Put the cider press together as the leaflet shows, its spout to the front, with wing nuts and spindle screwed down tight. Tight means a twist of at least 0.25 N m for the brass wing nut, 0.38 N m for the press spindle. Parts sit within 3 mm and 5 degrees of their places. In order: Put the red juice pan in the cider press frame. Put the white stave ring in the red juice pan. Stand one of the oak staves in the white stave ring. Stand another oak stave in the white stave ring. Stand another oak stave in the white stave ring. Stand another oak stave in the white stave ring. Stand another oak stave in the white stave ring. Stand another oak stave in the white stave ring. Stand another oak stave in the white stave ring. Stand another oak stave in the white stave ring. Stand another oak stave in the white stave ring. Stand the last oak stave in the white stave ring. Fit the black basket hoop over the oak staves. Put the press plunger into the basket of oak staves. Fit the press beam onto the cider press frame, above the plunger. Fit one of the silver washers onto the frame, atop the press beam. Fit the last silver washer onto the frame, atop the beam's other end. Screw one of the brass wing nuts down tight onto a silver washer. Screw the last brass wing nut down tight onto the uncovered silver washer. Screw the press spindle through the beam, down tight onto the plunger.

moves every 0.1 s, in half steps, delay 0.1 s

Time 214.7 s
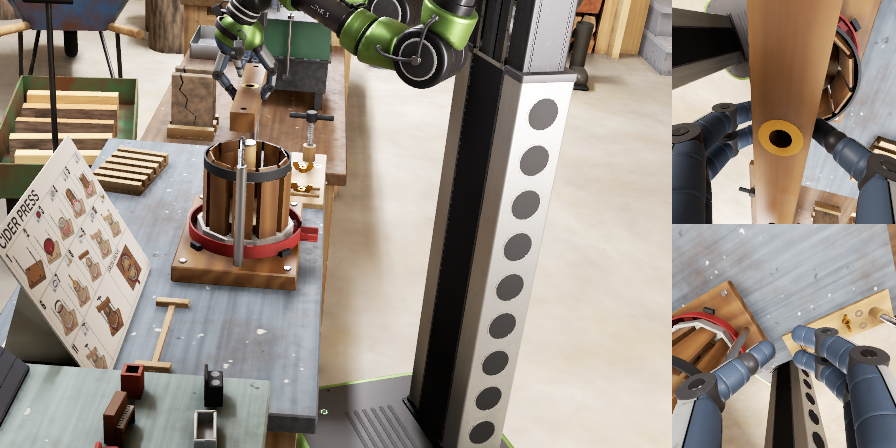C526 R465652737500600500537500593014t500484645i512515647m488515647e544605706 L474642669520598508402520501038t500529645i512473646m488473646e553603622

hold
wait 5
L503498497
hold
hold
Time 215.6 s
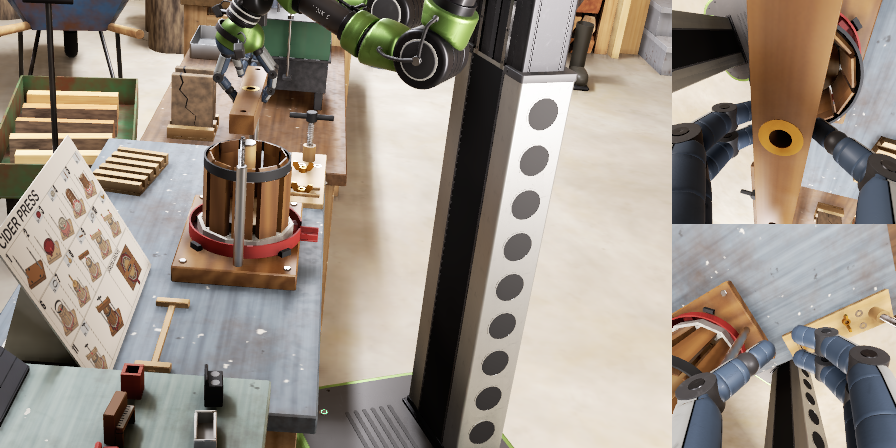C526 R465652737500600500537500593014t500484645i512515647m488515647e544605706 L474643669521598507402521502038t500529645i512473646m488473646e553603621

L503496500502500501500
L504498498
L504500498503498503500
L503502497505498504500
